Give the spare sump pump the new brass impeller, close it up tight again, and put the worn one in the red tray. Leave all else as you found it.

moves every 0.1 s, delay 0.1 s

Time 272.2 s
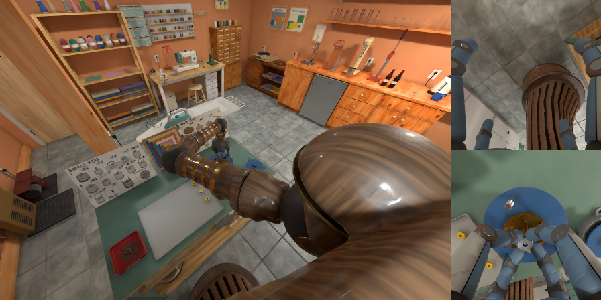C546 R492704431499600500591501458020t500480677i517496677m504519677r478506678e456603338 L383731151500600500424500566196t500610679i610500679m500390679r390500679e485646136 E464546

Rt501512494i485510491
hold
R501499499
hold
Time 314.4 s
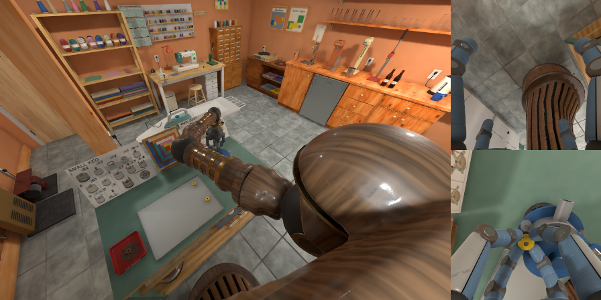C546 R482695448500600500526500403023t500479678i521499679m500521678r479500678e463600348 L383731151500600500424500566196t500610679i610500679m500390679r390500679e485646137 E464546

R501498499500474500500t500499500i501501500m499502500r498500500
R501499499500457500500t500498500i501500499m500502500r497500500
R501500499500453500500t500494500i505500499m500506500r494500500
R501500499500453500500t500494500i506499499
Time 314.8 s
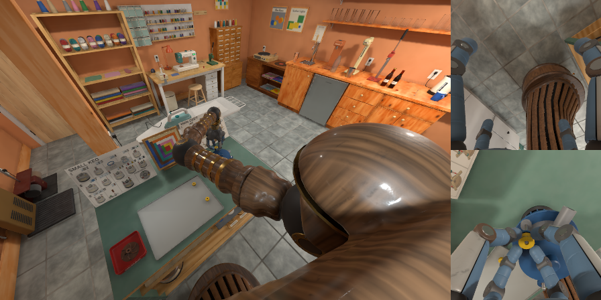C546 R482695448500600500559500419028t500477679i524500679m499524678r477500678e464603347 L383731151500600500424500566196t500610679i610500679m500390679r390500679e485646137 E464546

R501500500500453500500i505500500e503506500
R502500500500453500500i502500501r498500501
R502499500500453501500
R501499499500452501500e504507500
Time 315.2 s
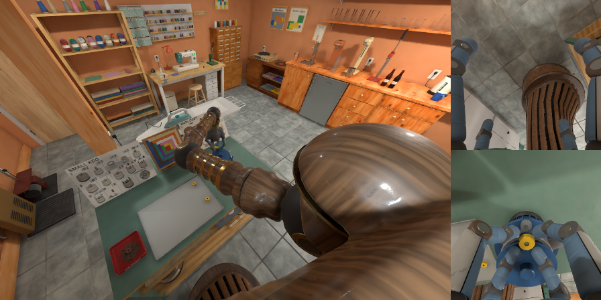C546 R482695448500600500598500478038t500471679i529500679m499528678r472500679e465607347 L383731151500600500424500566196t500610679i610500679m500390679r390500679e486646137 E464546

R502500499500451500500
R501499499500451500500
R501500499500452500500e504507500
R501500500500452500500
